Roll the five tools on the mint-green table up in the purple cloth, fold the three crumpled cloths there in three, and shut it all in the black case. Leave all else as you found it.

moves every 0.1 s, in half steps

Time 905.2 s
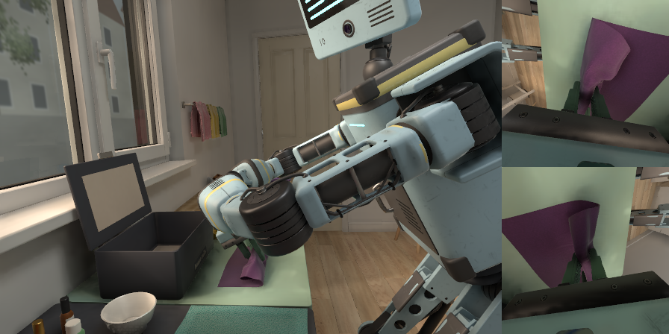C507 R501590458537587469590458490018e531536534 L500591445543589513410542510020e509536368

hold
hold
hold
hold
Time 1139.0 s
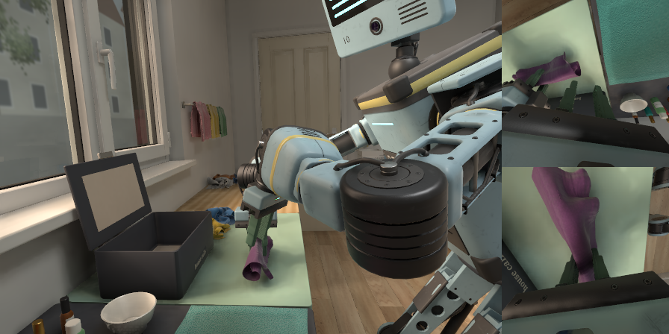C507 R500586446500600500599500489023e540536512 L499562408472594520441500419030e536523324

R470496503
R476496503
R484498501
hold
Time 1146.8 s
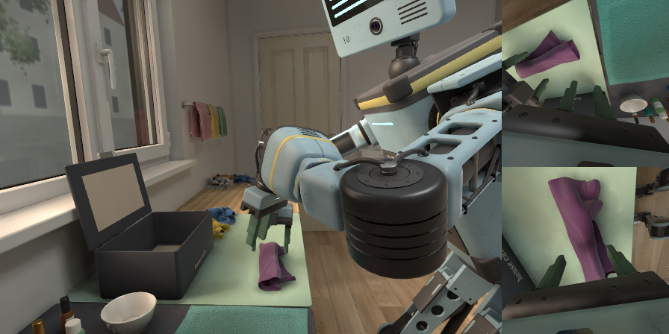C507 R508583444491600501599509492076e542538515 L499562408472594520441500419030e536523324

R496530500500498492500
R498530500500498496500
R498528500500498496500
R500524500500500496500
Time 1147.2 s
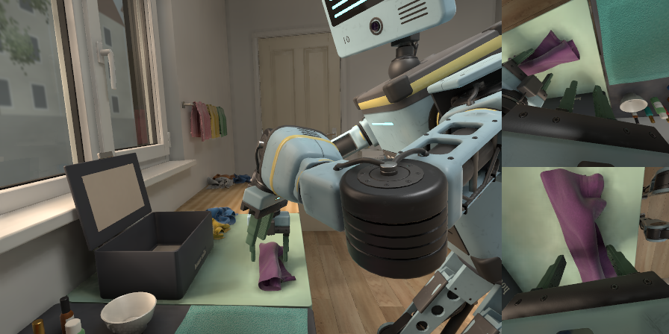C507 R508591444498600501600502495076e543540513 L499562408472594520441500419030e536523324

R500520500500500496500
R500516500
R500512500
hold
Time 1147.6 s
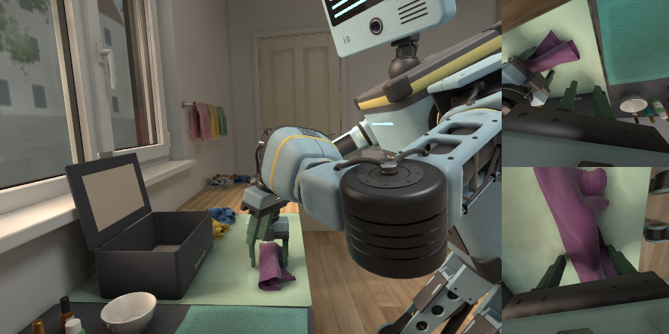C507 R507594444500600501600500495076e543541513 L499562408472594520441500419030e536523324

R500502500498500498500
hold
R500500500500500500500
R500498500500500502492
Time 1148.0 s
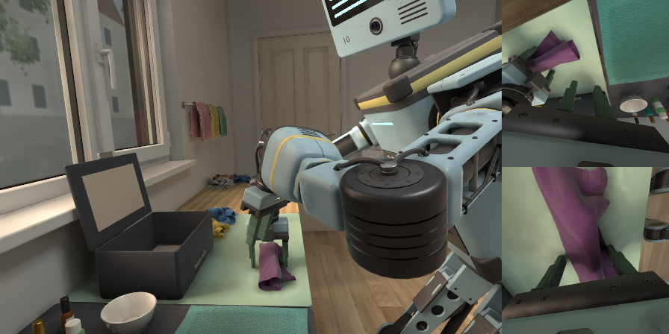C507 R508594444501600500600499495076e543541513 L499562408472594520441500419030e536523324

hold
R498500502500498500492
hold
R500500500500500500492
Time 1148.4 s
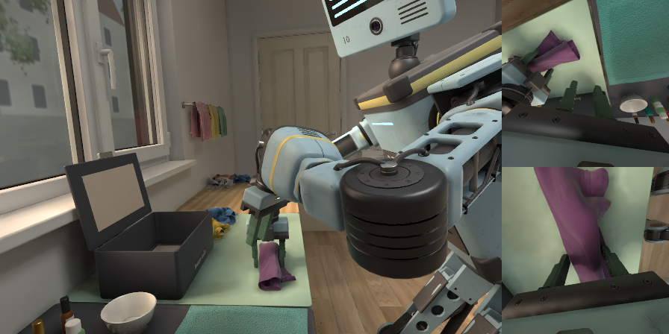C507 R507594445500600500600500496060e543541513 L499562408472594520441500419030e536523324

hold
R500500500500500500490
R500500502502500500490
hold
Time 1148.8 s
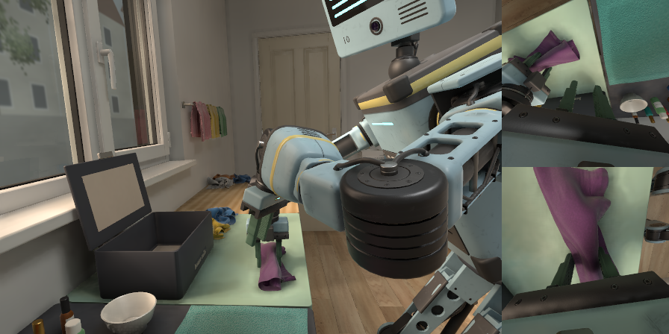C507 R507594445500600500600500495042e543541513 L499562408472594520441500419030e536523324

hold
hold
hold
hold
R500500500500498500497
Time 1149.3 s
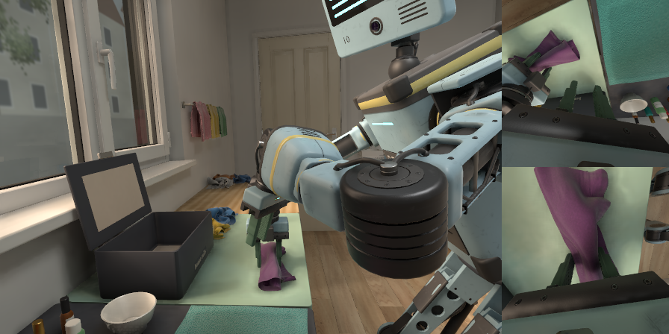C507 R507594445500600501600500495042e543541513 L499562408472594520441500419030e536523324

R500500500500498500496
hold
R500500500500500500497
hold
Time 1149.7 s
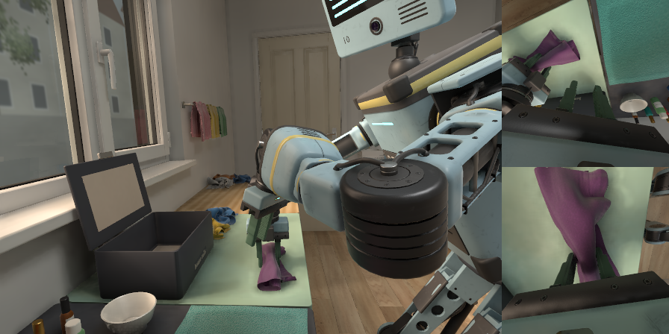C507 R507594445500600501600500496036e543541513 L499562408472594520441500419030e536523324

R500500500500500500497
hold
R500500500500500500497
hold
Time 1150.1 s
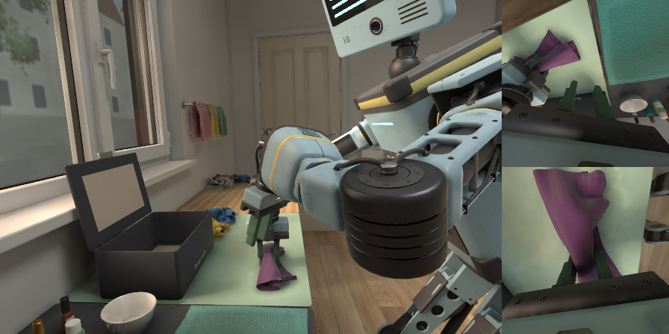C507 R507594445500600501600500496030e543541513 L499562408472594520441500419030e536523324

R500500500500500500497
hold
R500500500500500500497
hold
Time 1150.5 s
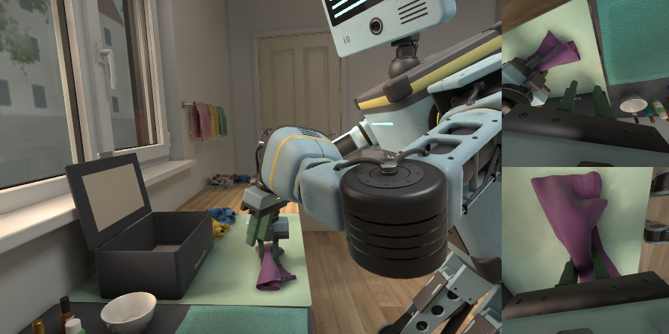C507 R507594445500600501600500496025e543541513 L499562408472594520441500419030e536523324

R500500500500500500497
hold
R500500500500500500497
hold
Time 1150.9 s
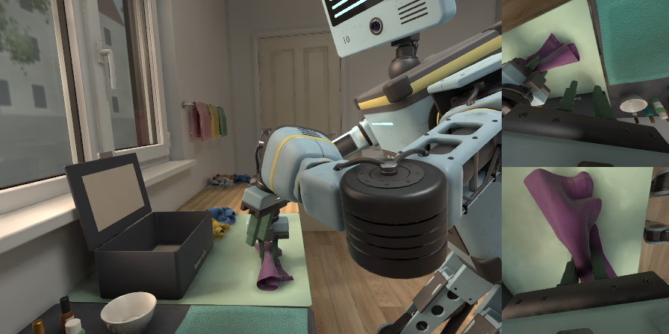C507 R507594445500600501600500496021e543541513 L499562408472594520441500419030e536523324

hold
hold
hold
hold
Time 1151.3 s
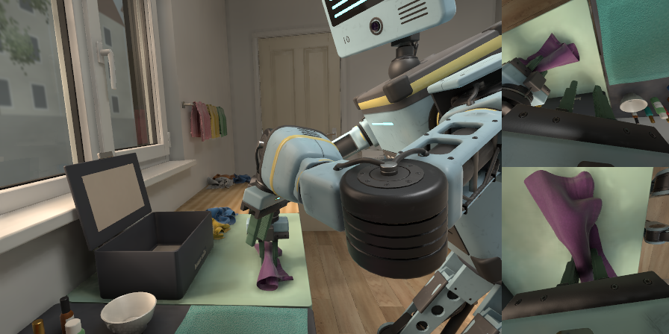C507 R507594445500600501600500496021e543541513 L499562408472594520441500419030e536523324

hold
hold
hold
R498496500498502502500
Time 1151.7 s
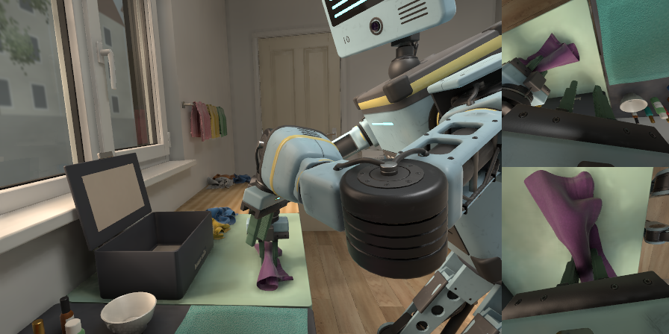C507 R507594445500600501600500496021e543541513 L499562408472594520441500419030e536523324

R498490498498502504500
R498482498500502506500
R496476500500502506500
R494474500500504508500
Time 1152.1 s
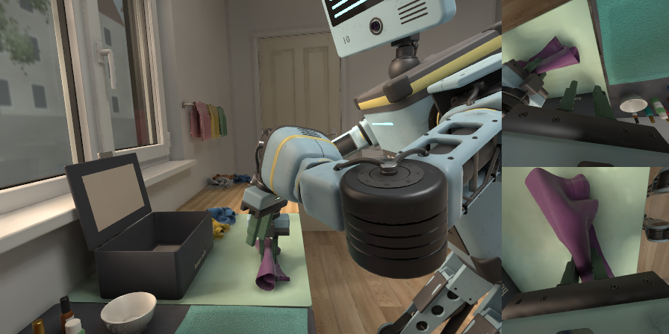C507 R507591445496600500600504494021e543540514 L499562408472594520441500419030e536523324

R492474500500504512500
R486472501501502520500
R482472503503502526500
R478472503503502530500
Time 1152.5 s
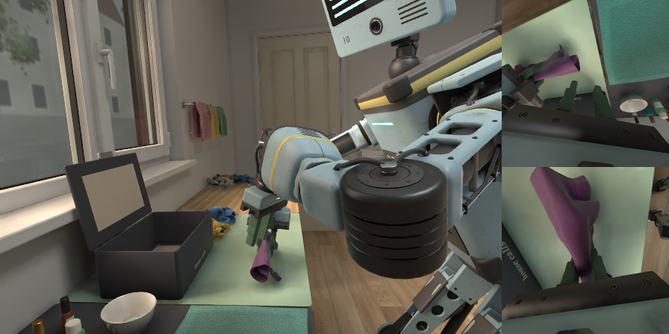C507 R504585445482598502598518492021e542538516 L499562408472594520441500419030e536523324

R476472503503502532500e494482510
R474476503503504532500
R472480503503504530500
R474488503503502530500
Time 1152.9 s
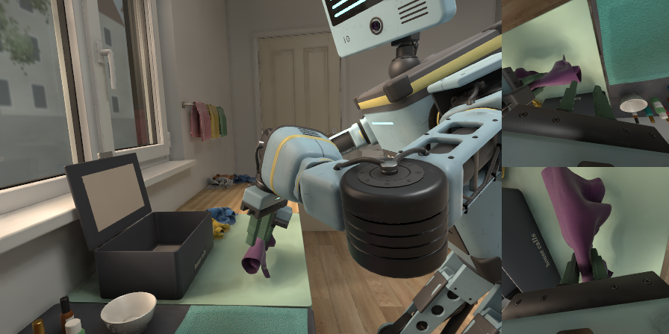C507 R499580446460592505591540491021e541535517 L499562408472594520441500419030e536523324

R476492503501500532500
R476496503501500532500
R476498503503502530500
R476498501503502530500
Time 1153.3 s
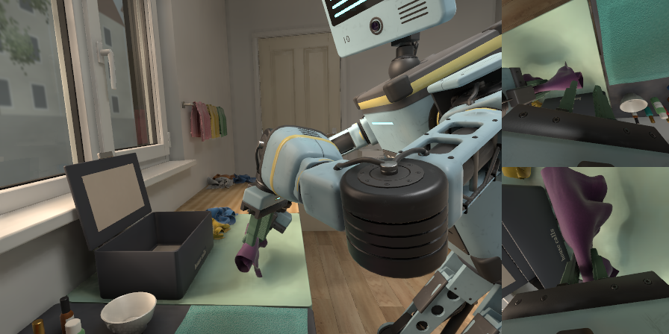C507 R493579446440580507579560491021e542536518 L499562408472594520441500419030e536523324

R478500501503500532500
R480502503503500528500
R484504503503500524500
R488502500501500518500
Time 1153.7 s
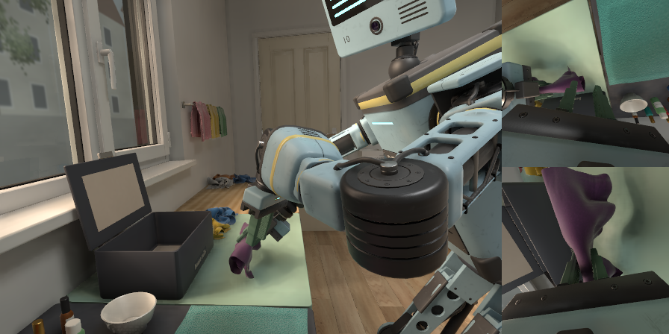C507 R489579447425566509565575492021e543538518 L499562408472594520441500419030e536523324

R492502500500502512500
hold
R500502500500500502500
hold
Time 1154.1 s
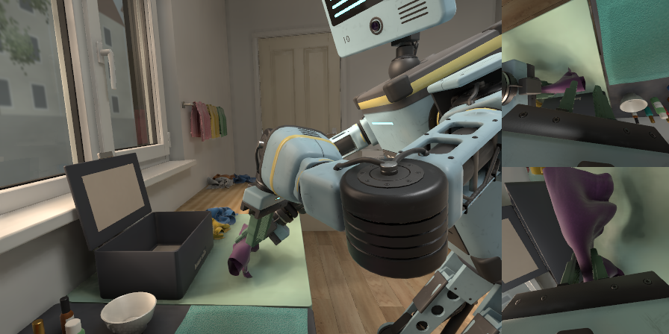C507 R488579447422561509561579492021e543538518 L499562408472594520441500419030e536523324

hold
hold
hold
hold
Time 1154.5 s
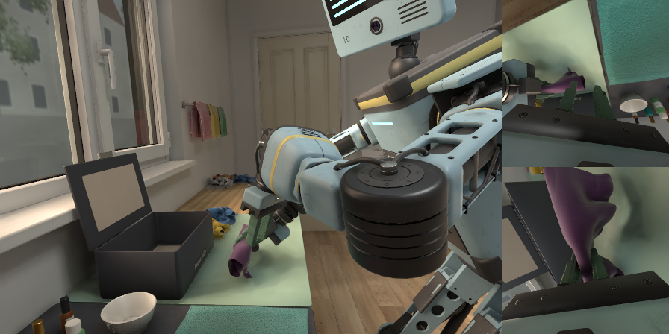C507 R488580447422561509561579492021e543538518 L499562408472594520441500419030e536523324

hold
hold
hold
hold
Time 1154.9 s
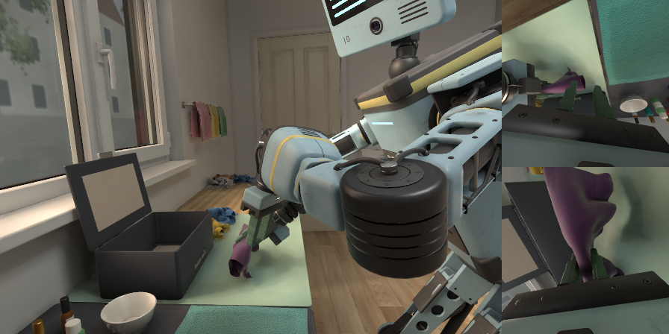C507 R488579447422561509561579492021e543538518 L499562408472594520441500419030e536523324

hold
hold
hold
hold
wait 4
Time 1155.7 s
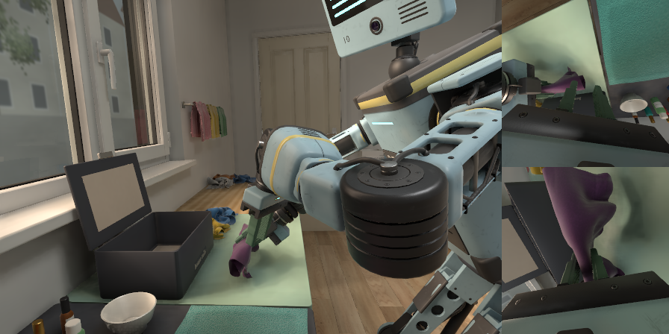C507 R488579447422561509561579492021e543538518 L499562408472594520441500419030e536523324

hold
hold
hold
hold
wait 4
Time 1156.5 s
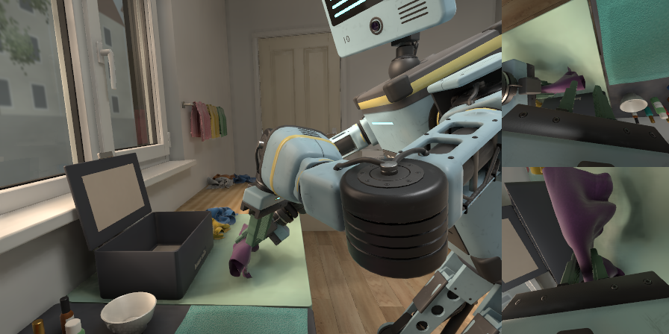C507 R488579447422561509561579492021e543538518 L499562408472594520441500419030e536523324

hold
hold
hold
hold
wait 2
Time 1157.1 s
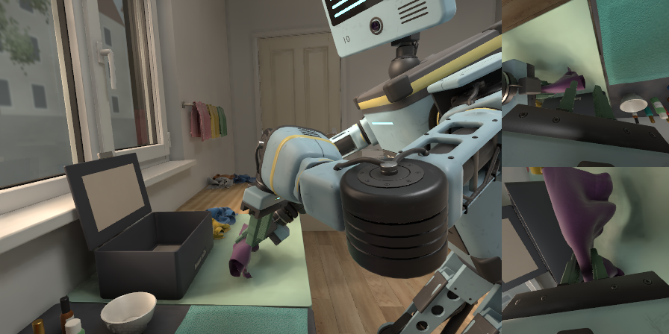C507 R488579447422561509561579492021e543538518 L499562408472594520441500419030e536523324

hold
hold
hold
hold
hold
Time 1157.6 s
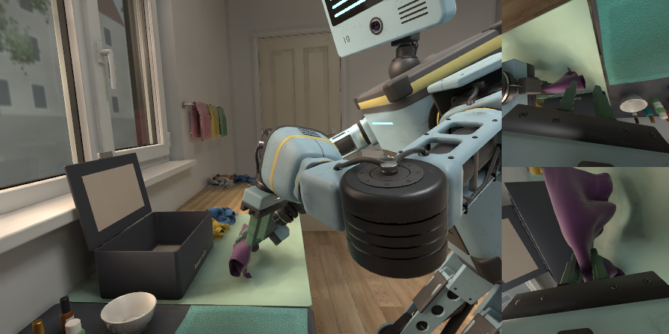C507 R488579447422561509561579492021e543538518 L499562408472594520441500419030e536523324

hold
hold
hold
hold
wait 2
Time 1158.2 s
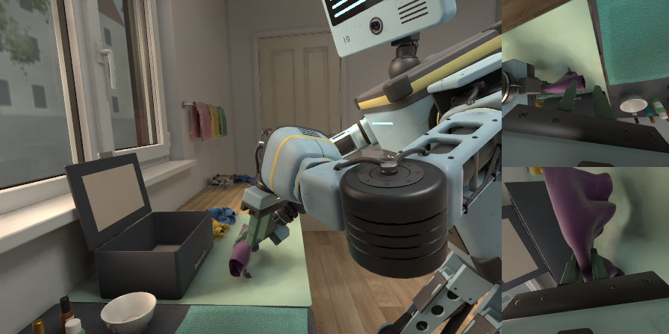C507 R488579447422561509561579492021e543538518 L499562408472594520441500419030e536523324

hold
hold
hold
hold
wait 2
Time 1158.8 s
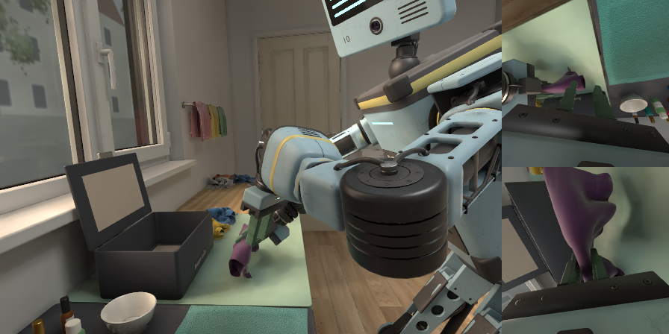C507 R488579447422561509561579492021e543538518 L499562408472594520441500419030e536523324

hold
hold
hold
hold
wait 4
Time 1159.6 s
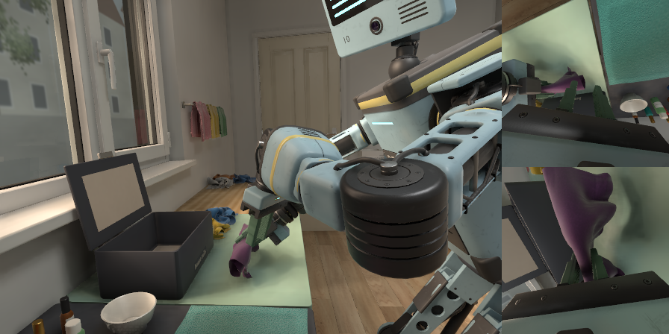C507 R488579447422561509561579492021e543538518 L499562408472594520441500419030e536523324

hold
hold
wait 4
R502502500
R508504500e498498500
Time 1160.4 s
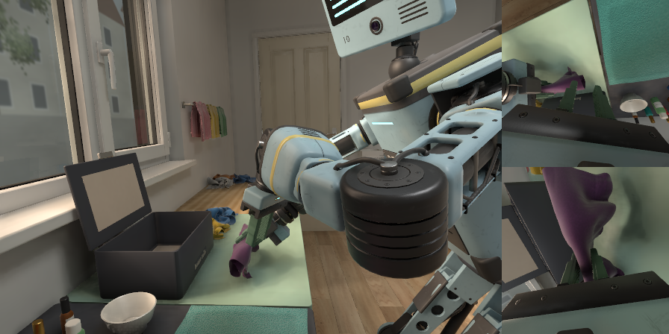C507 R488580447422561509561579492021e543539518 L499562408472594520441500419030e536523324

R514508499500500502500
R516510497502500504500
R520514497502500504500
R520514497
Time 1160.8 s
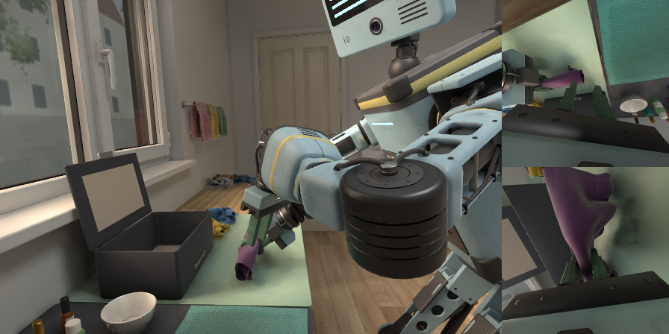C507 R492582446420559510559580493021e543540517 L499562408472594520441500419030e536523324

R520516499500500502500
R520518499
R520516497
R520514497
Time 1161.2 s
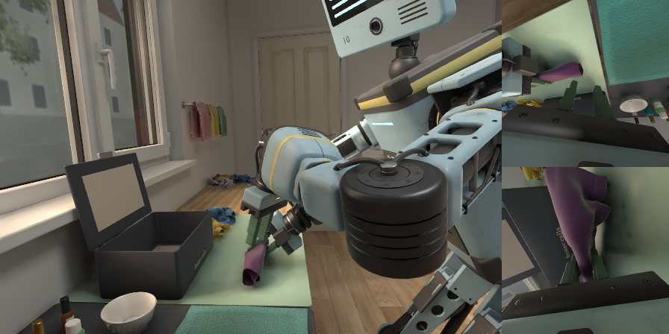C507 R496585446420559510559581493021e545543517 L499562408472594520441500419030e536523324

R522514497
R522514497
R522512497
R522510497500500500497
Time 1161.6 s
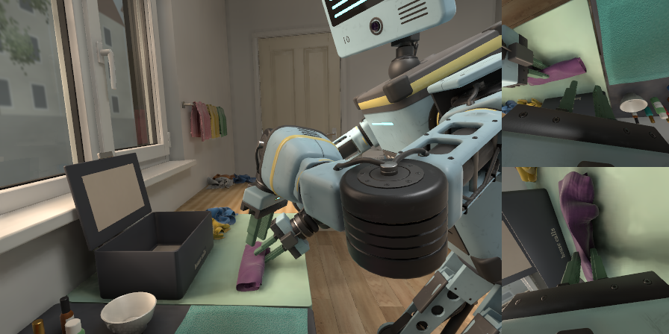C507 R501588445420559510558581493019e546545516 L499562408472594520441500419030e536523324

R522508497
R520506497e502502498
R514504499500500500497e500498500
R506502500
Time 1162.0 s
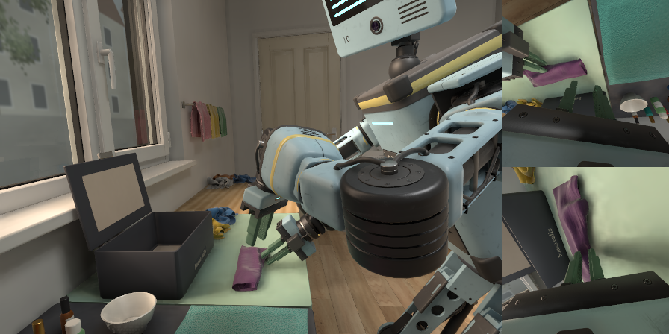C507 R504590445420559510558581493013e547546516 L499562408472594520441500419030e536523324

R502502500500500500497
hold
R500500500500500500497
hold
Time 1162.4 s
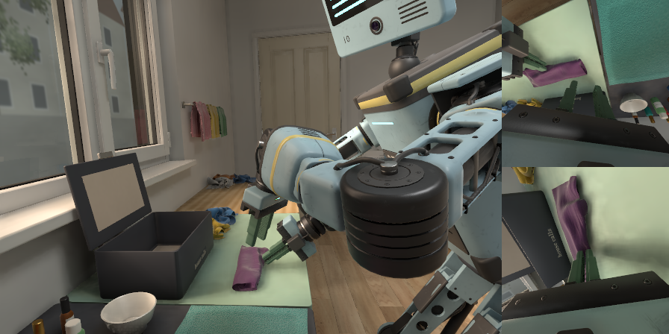C507 R505590445420559510558581493004e547546516 L499562408472594520441500419030e536523324

R498498500500500500511
R496494500
R494492500500500500520
R494490500
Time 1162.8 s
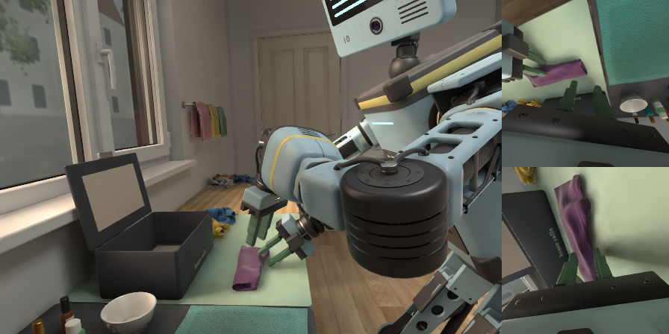C507 R504589445420559510558581493031e547546516 L499562408472594520441500419030e536523324

R494490500500500500518
R494490500
R494492502500500500518
R494490502
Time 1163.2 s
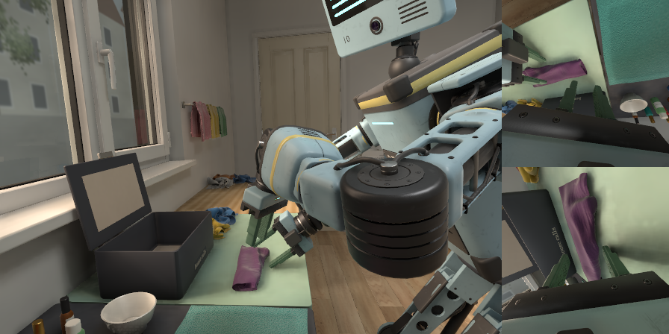C507 R502587445420559510558581493063e546545516 L499562408472594520441500419030e536523324

R494492500
hold
R498498500
hold
